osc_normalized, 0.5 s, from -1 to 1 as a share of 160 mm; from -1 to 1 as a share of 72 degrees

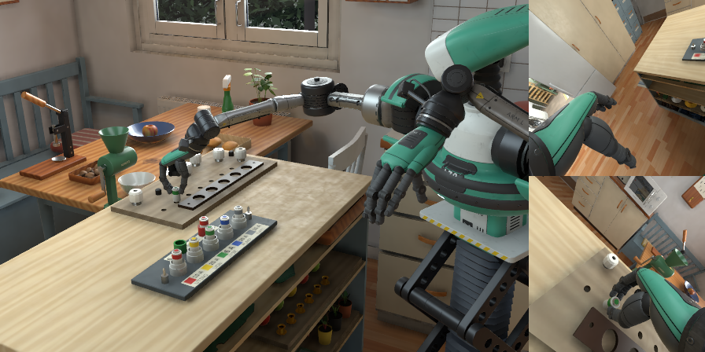R 520 -631 58, -1 0 -100, 62 -79 0, 16, tips 15 29 124, 24 60 125, 7 60 125, -10 41 66, -22 40 59. L 443 170 298, 0 0 -100, -100 0 0, 96, tips 15 12 123, 21 -106 124, 4 -106 125, -13 -107 122, -28 -104 102. Base. Camera 1123 884 747, -47 -80 -38, -86 52 -2

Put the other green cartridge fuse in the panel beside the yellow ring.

[0.136, 0.330, 0.279, 0.000, -0.001, 0.088, 0.99, -0.002, 0.004, -0.003, -0.003, -0.008, -0.008, 0.000, 0.000, 0.000, 0.000, 0.000, -0.026, 0.006, 0.006, -0.019, 0.000, 0.000, 0.000, 0.000, 0.000, 0.000, -1.00, 0.000, 0.000, 0.000, 0.000, 0.000, 0.000, 0.000, 0.000, 0.000, 0.000, 0.000, 0.000, 0.000, 0.000, 0.000, 0.000, 0.000, 0.000]
